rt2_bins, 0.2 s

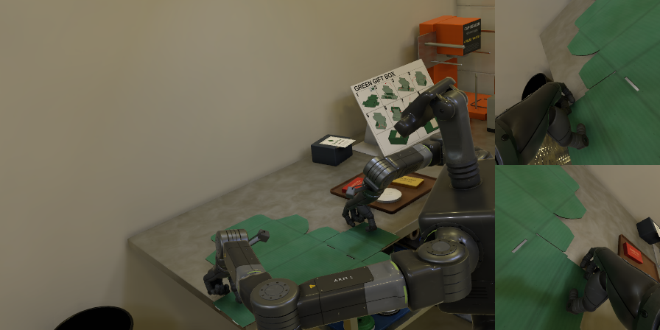R 397 -264 0, -12 6 -99, 88 -45 -13, 30, tips 16 15 107, 16 78 107, 6 44 74, -10 40 66, -21 39 60. L 611 154 0, -12 6 -99, -89 44 13, 30, tips 16 -16 107, 16 -78 108, 6 -44 75, -10 -40 66, -21 -39 59. Base. Camera -150 1228 914, 48 -79 -38, -88 -46 -14

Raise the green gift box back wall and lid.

0 128 128 127 128 128 128 174 128 128 128 128 129 127 128 128 128 128 128 128 128 128 128 128 128 128 128 128 128 175 128 128 128 128 128 128 128 128 128 128 128 128 128 128 128 128 128 128
